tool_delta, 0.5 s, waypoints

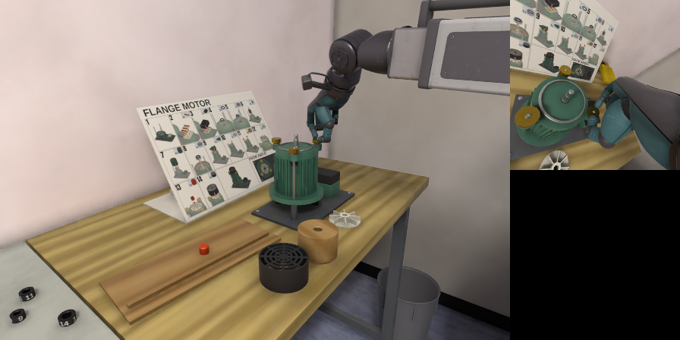R 146 200 766, 0 100 0, -22 0 98, 2, tips 17 31 106, 19 63 104, 7 33 70, -8 29 64, -18 31 56. Base. Camera 1194, -1 33 94, 100 4 0

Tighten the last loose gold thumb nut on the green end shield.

R501501491501500500514t500493498i498509501m500502512r500501506l501499507 B501500500
